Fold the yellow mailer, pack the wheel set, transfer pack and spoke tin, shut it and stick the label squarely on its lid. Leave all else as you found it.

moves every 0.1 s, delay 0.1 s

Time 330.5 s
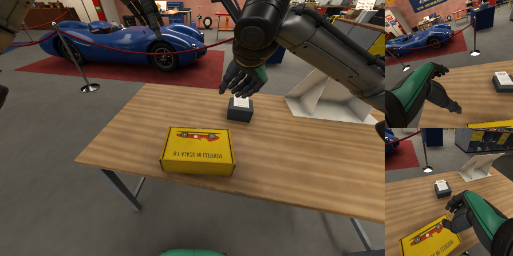C544 R525547338467589532580509559026t515527624i521567625m504568625r487568622l473570609e593538285 L475516371535592515514511402096t515510624i521396625m504396625r488395622l472399604e412526292 E502535

B536490556
B535491554
B533492550
B529492545
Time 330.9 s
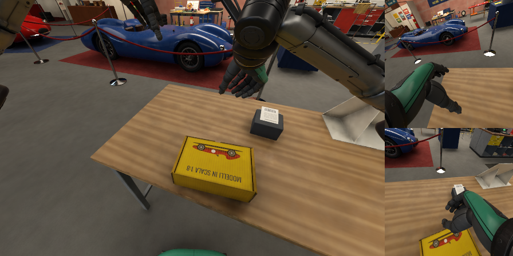C544 R525547338467589531580509559026t515527624i521567625m504568625r487568622l473570609e593538285 L475517371535592515514511402096t515510624i521396625m504396625r488395622l472399604e412526292 E502535

B525492540
B521494534
B517495527
B512496519
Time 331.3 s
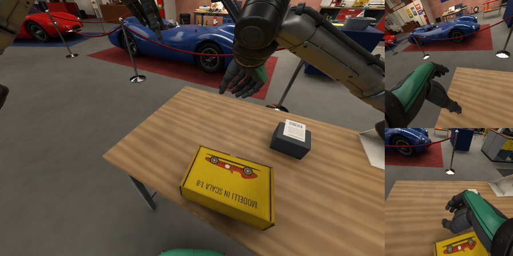C544 R525548338467589531580509559026t515527624i521567625m504568625r487568622l473570609e593538285 L475517371535592515514510402096t515510624i521396625m504396625r488395622l472399604e412526291 E502535

B507498511
hold
hold
hold
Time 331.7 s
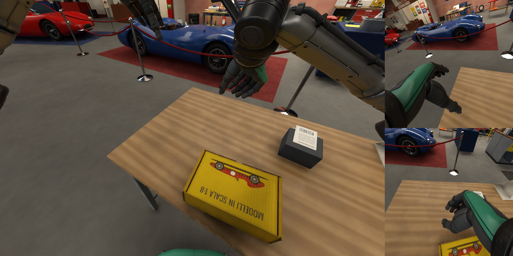C544 R525548338467589531580509559026t515527624i521567625m504568625r487568622l473570609e593538285 L475517371535592515514510402096t515510624i521396625m504396625r488395622l472399604e412526291 E502535

hold
hold
hold
R500503500 L500503500e503506503
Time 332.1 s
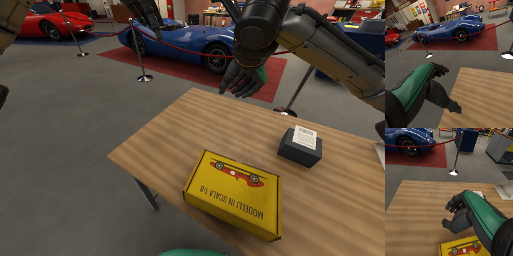C544 R525547338467589531580509559026t515527624i521567625m504568625r487568622l473570609e593538285 L475517371535592515514511402096t515510624i521396625m504396625r488395622l472399604e412526292 E502535

R500508500e501508502 L500509500e504517506
R500516501e502513504 L500517501e505526509
R500522502499500500500e503517506 L500522502499500500500e505532510
R500526502e504518506 L500526503e505536511
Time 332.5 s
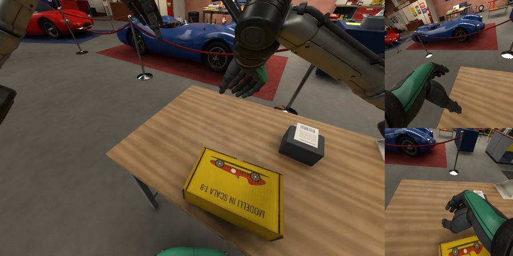C545 R525548337467589532580509559026t515527624i521567625m504568625r487568622l473570609e594537285 L475517370535592515514511402096t515510624i521396625m504396625r488395622l472399604e413529293 E502535

R500527501e505518506 L500528502e504537511
R500525499e504518506 L501526500e504535510
R500520499e503516506 L500521499e503530510
R500518500e503515507 L500518499e503527510
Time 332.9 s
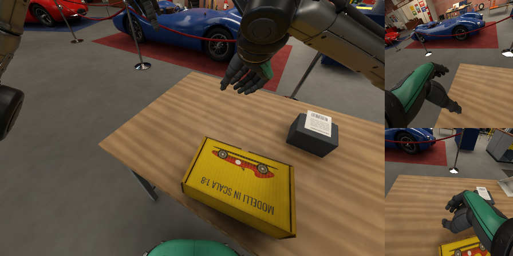C549 R525548331467589531580509559026t515527624i521567625m504568625r487568622l473570609e596534282 L475517365535592514514510402096t515510624i521396625m504396625r488395622l472399604e415534291 E502535

R500520500499500500500e503516508 L500519500499500500500e503528511
R500522500e503517508 L501523500e504531511
R500520500e503516507 L500520500e504529511
R500519500e503515507 L500518500e503527510
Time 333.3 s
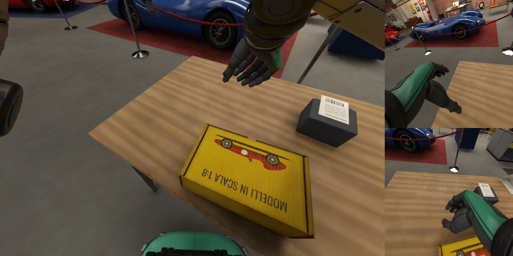C552 R525544326467590530580510559026t515527624i521567625m504568625r487568622l473570609e597528279 L475514360535593514515509401096t514510624i521396625m504396625r488395622l472399604e416533290 E502535

R500518499e503515507 L500517499e503527511
R500520499e503516507 L500520499e504530512
R500521500e503516507 L500521499e505531512
R500518500e503514507 L500518499e506529512
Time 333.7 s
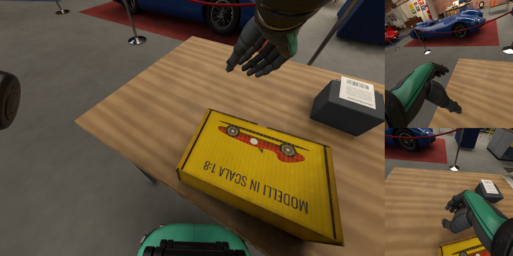C555 R524540320467590530580510559026t515527624i521567625m504568625r487568622l473570609e598522276 L475510354535592514515509401096t515510624i521396625m504396625r488395622l472399604e417532289 E502535

R500515498501500500500e502513507 L500515498501500500500e507527513
R500512497e501513507 L501511497e508524514
R500507498e500510506 L500505497501500500500e509517512
R500500498501500500500e500502502 L500498497e507507506
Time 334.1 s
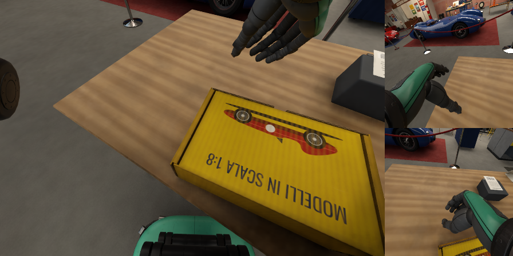C559 R524533313467589531580509559026t515527624i521567625m504568625r487568622l473570609e599514273 L475503347536592515515510402096t515510624i521396625m504396625r488395622l472399604e420530287 E502535

Le503501501
R500499498
hold
hold
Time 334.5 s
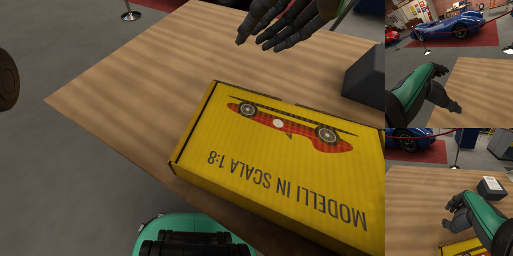C560 R524530312467589532580508559026t515527624i521567625m504568625r487568622l473570609e599511272 L474499344536592515515511402096t515510624i521396625m504396625r488395622l472399604e422529288 E502535

E498499
E482491
E453476
E419459
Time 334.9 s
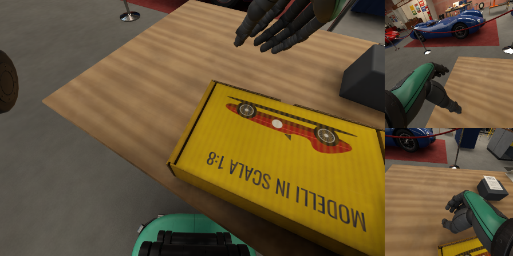C560 R523530312467589531579509560026t515527624i521567625m504568625r487568622l473570609e598511273 L473499344535592516516510402096t515510624i521396625m504396625r488395622l472399604e421529286 E501535

E392446
E381440
E388443
E412455
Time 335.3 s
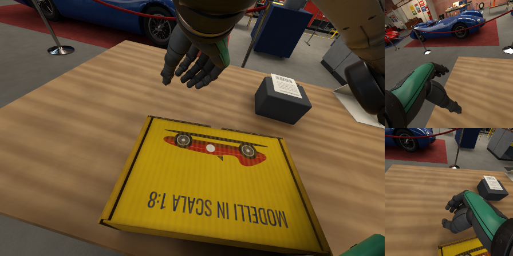C543 R486536310457589515547509588026t515527624i521567625m504568625r487568622l473570609e570517306 L427505319526592529555510417096t515510624i521396625m504396625r488395622l472399604e403534245 E474522

E446473
hold
hold
hold
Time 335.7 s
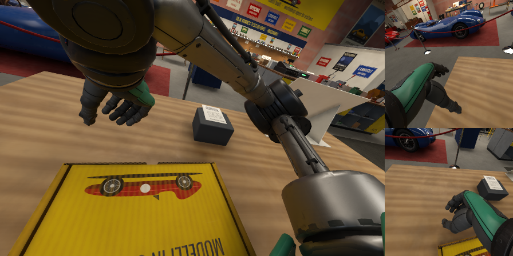C533 R468540304455589504526509596026t515527624i521567625m504568625r487568622l473570609e551521319 L409509299518592534573510432096t515510624i521396625m504396625r488395622l472399604e402538221 E460515

hold
hold
hold
R513498517497497497500e528493498
R527497535495494494500e552489494
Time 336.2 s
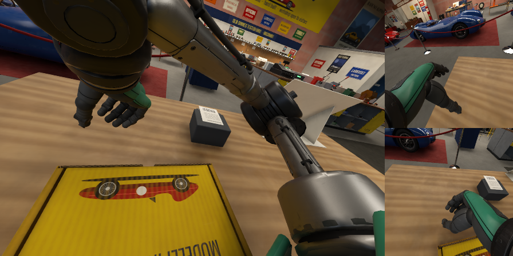C532 R468540304455589503524509597026t515527624i521567625m504568625r487568622l473570609e550521320 L408509298518592534573510433096t515510624i521396625m504396625r488395622l472399604e403538220 E460514

R534496542494493494500e553498492
R532497542494494494500e543508493
R531497541495494494500e536509492
R531498541495493494500
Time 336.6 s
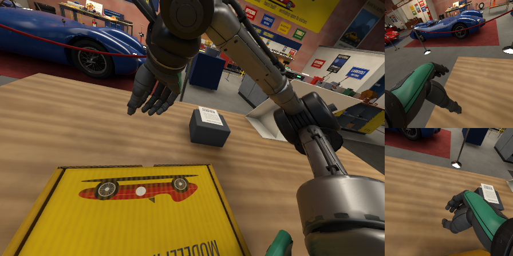C532 R481539322464593491516516597026t515527624i521567625m504568625r487568622l473570609e571520317 L408509298518592534573510433096t515510624i521396625m504396625r488395622l472399604e402539220 E460514

R531497541495493494500
R531497541494494493500
R531497541495494493500
R531498540495493494500
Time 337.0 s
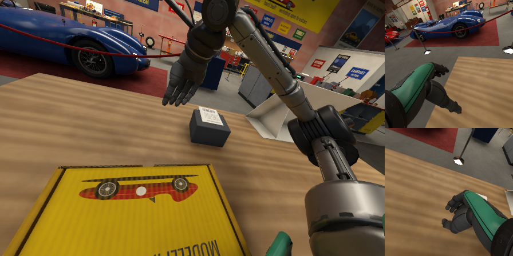C532 R495538339474594480508523597026t515527624i521567625m504568625r487568622l473570609e581524314 L408509298518592534573510433096t515510624i521396625m504396625r488395622l472399604e402539220 E460514

R531498540495493494500
R531498541495494493500e500497500
R530498541495494493500
R530497540495493494500
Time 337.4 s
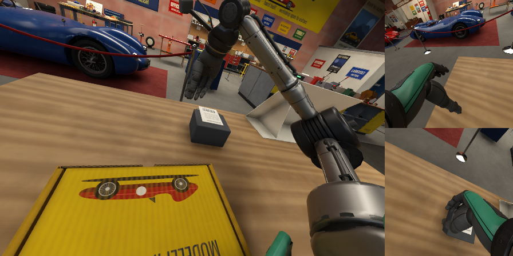C532 R510537357486594469501531595026t515527624i521567625m504568625r487568622l473570609e583524313 L408509298518592534573510433096t515510624i521396625m504396625r488395622l472399604e402538220 E460514

R530498540495493494500
R530498540495493493500
R530497540496493493500
R528497537496494494500
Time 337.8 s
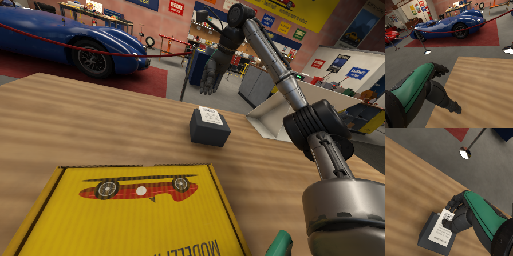C532 R525536376499591459494541591026t515527624i521567625m504568625r487568622l473570609e575521316 L408509298518592534573510433096t515510624i521396625m504396625r488395622l472399604e402538220 E460514

R517498523498496496500
R506499508
hold
hold
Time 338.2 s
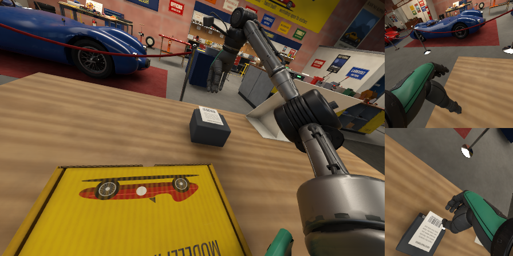C532 R530536382504590457492543590026t515527624i521567625m504568625r487568622l473570609e570519317 L408509298518592534573510433096t515510624i521396625m504396625r488395622l472399604e402538220 E460514

hold
hold
L500500499
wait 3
R500513497494500499500e498500501
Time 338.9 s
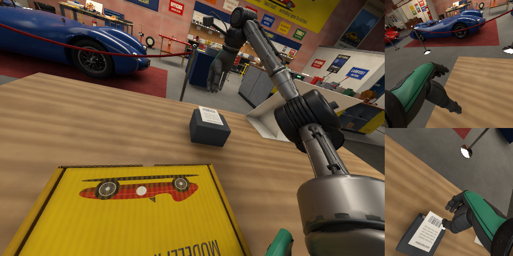C532 R530536382504590458492543590026t515527624i521567625m504568625r487568622l473570609e570519317 L408509298518592534573510433096t515510624i521396625m504396625r488395622l472399604e402539220 E460514

R501525494488500499500
R501530494486501499500
R500529494487501499500
R501524493490500499500
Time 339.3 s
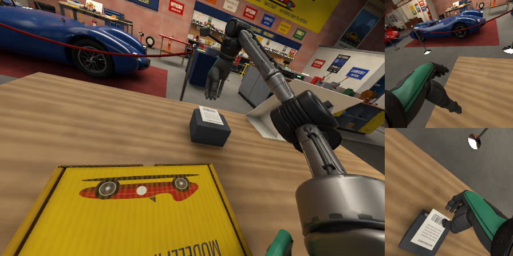C532 R530545379505582443493557582026t515527624i521567625m504568625r487568622l473570609e567522318 L408509298518592534573510433096t515510624i521396625m504396625r488395622l472399604e402538220 E460514

R501518492493500500500
R501511490496500500500
R501505489
R501501493
